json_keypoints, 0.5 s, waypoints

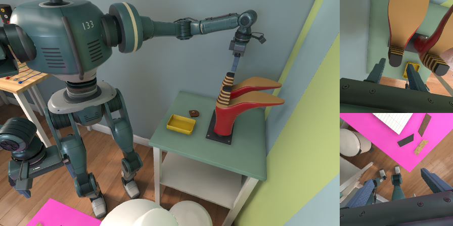R 370 -191 200, 0 0 -100, 0 -100 0, 110. L 265 657 334, -1 1 -100, 60 -80 -1, 50. Base. Camera 802 -69 731, -64 43 -64, 54 84 3
{"right": {"points": [369.9, -191.5, 319.9, 369.9, -126.5, 199.9, 369.9, -256.5, 199.9]}, "left": {"points": [265.7, 656.2, 453.6, 285.5, 629.2, 333.2, 243.6, 684.9, 334.0]}, "base": [0.0, 0.0, 0.000]}

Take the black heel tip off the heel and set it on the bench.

{"left": {"points": [254.0, 649.6, 412.6, 275.0, 622.8, 292.3, 233.1, 678.4, 292.8]}, "base": [-0.2, 0.0, 0.000]}
